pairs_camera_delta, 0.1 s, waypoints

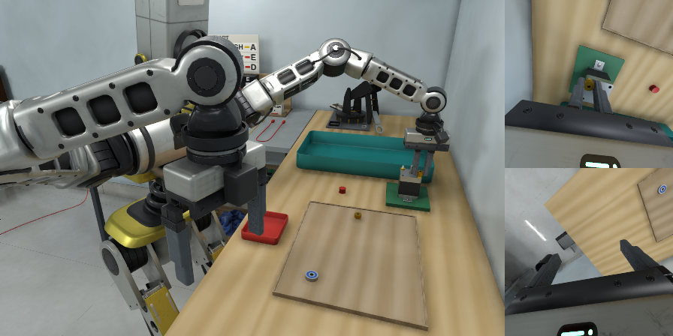R -35 95 443, 3 91 42, 66 -33 68, 110. L 485 8 1059, 2 91 42, -96 -9 25, 18. Base. Camera 1369, -3 -91 -42

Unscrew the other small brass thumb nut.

R: position x=+1 y=+0 z=+1 | L: position x=+0 y=+1 z=+1 rotation rx=-0.8 ry=-27.6 rz=-12.7 grip=-18 | base forward=-1 left=+0 turn_left=+0.0
